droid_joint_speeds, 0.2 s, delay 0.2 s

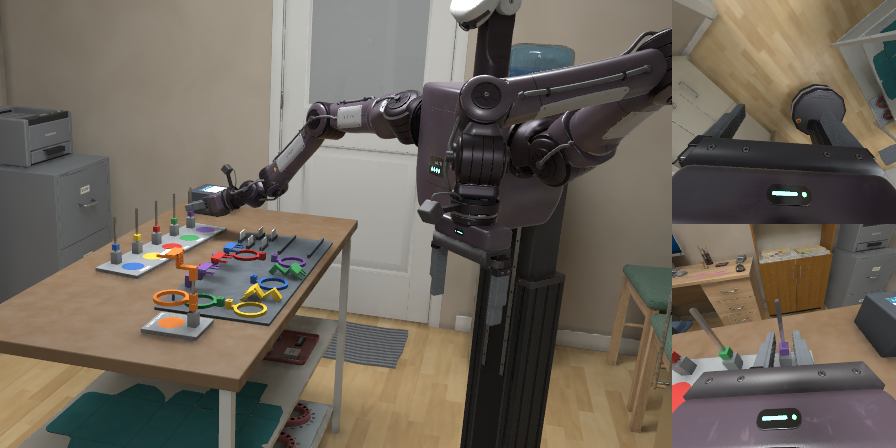R joints 49 81 -131 43 30 -22 -31, 331 -911 79, 59 -75 -30, -79 -62 -1, 24. L joints -17 128 17 111 -71 31 128, 423 374 272, 0 0 -100, 0 -100 0, 110. Torso joints 739. Base. Camera 1118 1087 661, -53 -80 -28, -84 53 5

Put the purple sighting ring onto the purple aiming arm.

[0.74, 0.73, 0.73, 0.61, -1.11, 0.85, -1.09, 0.78, -0.02, 0.01, 0.01, -0.01, 0.01, 0.00, 0.00, 0.00, 0.000, 0.000, 0.000, 0.00]
